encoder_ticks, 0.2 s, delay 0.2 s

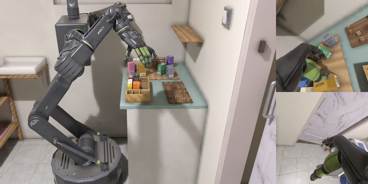R joints 142 96 -101 130 76 -111 62, 318 -444 343, -1 0 -100, 79 -62 0, 96, tips 15 -12 123, 21 106 124, 4 106 125, -13 107 122, -28 104 102. L joints 107 32 -124 117 49 -73 108, 490 144 127, 5 9 -99, -98 -20 -7, 49, tips 15 -15 125, 24 -79 126, 6 -78 125, -10 -40 66, -22 -39 60. Torso joints 406. Base. Camera 171 -1453 708, 13 88 -45, 99 -15 0
3660,3136,896,3524,2908,788,2748,96,15,-12,123,21,106,124,4,106,125,-13,107,122,-28,104,102,3262,2409,637,3378,2606,1213,3276,49,15,-15,125,24,-79,126,6,-78,125,-10,-40,66,-22,-39,60,406,0,0,2048

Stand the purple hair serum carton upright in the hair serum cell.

3661,3135,897,3523,2908,787,2747,96,15,-12,123,21,106,124,4,106,125,-13,107,122,-28,104,102,3251,2417,619,3190,2642,1269,3188,49,15,-15,125,24,-79,126,6,-78,125,-10,-40,67,-21,-39,60,405,0,0,2048
